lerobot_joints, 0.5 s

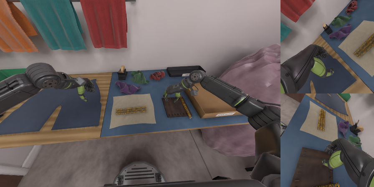R joints 64 53 -66 89 96 -68 -43, 499 -232 851, -4 -7 -100, 32 94 -8, 26, tips 15 26 124, 21 68 125, 4 67 126, -12 68 122, -27 69 109. L joints 77 68 -68 121 66 -74 43, 466 259 969, -1 0 -100, -98 18 1, 52, tips 15 -13 124, 21 -80 125, 4 -80 125, -12 -81 122, -27 -83 109. Torso joints 374. Base. Head -3 46. Camera 103 -4 1344, 69 -4 -72, -5 -100 0
{"right_j1.pos": 63.6, "right_j2.pos": 53.1, "right_j3.pos": -65.8, "right_j4.pos": 89.1, "right_j5.pos": 96.3, "right_j6.pos": -67.7, "right_j7.pos": -42.6, "right_grip.pos": 27, "right_thumb_x.pos": 15.1, "right_thumb_y.pos": 26.5, "right_thumb_z.pos": 124.0, "right_index_x.pos": 20.7, "right_index_y.pos": 67.5, "right_index_z.pos": 125.2, "right_middle_x.pos": 4.0, "right_middle_y.pos": 67.4, "right_middle_z.pos": 125.5, "right_ring_x.pos": -12.4, "right_ring_y.pos": 68.0, "right_ring_z.pos": 121.8, "right_little_x.pos": -27.4, "right_little_y.pos": 69.5, "right_little_z.pos": 109.4, "left_j1.pos": 77.0, "left_j2.pos": 68.1, "left_j3.pos": -67.8, "left_j4.pos": 121.2, "left_j5.pos": 66.3, "left_j6.pos": -73.8, "left_j7.pos": 43.3, "left_grip.pos": 54, "left_thumb_x.pos": 15.1, "left_thumb_y.pos": -13.3, "left_thumb_z.pos": 124.3, "left_index_x.pos": 21.0, "left_index_y.pos": -80.3, "left_index_z.pos": 125.1, "left_middle_x.pos": 4.1, "left_middle_y.pos": -80.3, "left_middle_z.pos": 125.1, "left_ring_x.pos": -12.4, "left_ring_y.pos": -81.1, "left_ring_z.pos": 121.6, "left_little_x.pos": -27.4, "left_little_y.pos": -83.0, "left_little_z.pos": 109.0, "t1.pos": 374.2, "forward.pos": 0.0, "left.pos": 0.0, "turn_left.pos": 0.0, "pan.pos": -2.9, "tilt.pos": 46.1}

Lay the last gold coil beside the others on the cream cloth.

{"right_j1.pos": 62.1, "right_j2.pos": 53.4, "right_j3.pos": -61.9, "right_j4.pos": 73.9, "right_j5.pos": 107.2, "right_j6.pos": -79.7, "right_j7.pos": -73.5, "right_grip.pos": 27, "right_thumb_x.pos": 15.2, "right_thumb_y.pos": 26.8, "right_thumb_z.pos": 123.8, "right_index_x.pos": 20.7, "right_index_y.pos": 67.6, "right_index_z.pos": 125.5, "right_middle_x.pos": 3.8, "right_middle_y.pos": 67.7, "right_middle_z.pos": 125.6, "right_ring_x.pos": -12.2, "right_ring_y.pos": 67.9, "right_ring_z.pos": 121.7, "right_little_x.pos": -27.3, "right_little_y.pos": 69.6, "right_little_z.pos": 109.4, "left_j1.pos": 77.0, "left_j2.pos": 68.0, "left_j3.pos": -67.8, "left_j4.pos": 121.2, "left_j5.pos": 66.3, "left_j6.pos": -73.8, "left_j7.pos": 43.3, "left_grip.pos": 54, "left_thumb_x.pos": 15.3, "left_thumb_y.pos": -12.9, "left_thumb_z.pos": 124.3, "left_index_x.pos": 20.9, "left_index_y.pos": -81.0, "left_index_z.pos": 125.4, "left_middle_x.pos": 4.1, "left_middle_y.pos": -80.5, "left_middle_z.pos": 125.1, "left_ring_x.pos": -12.4, "left_ring_y.pos": -80.9, "left_ring_z.pos": 121.6, "left_little_x.pos": -27.4, "left_little_y.pos": -82.5, "left_little_z.pos": 108.8, "t1.pos": 374.2, "forward.pos": 0.1, "left.pos": -0.1, "turn_left.pos": 0.0, "pan.pos": -2.9, "tilt.pos": 46.1}
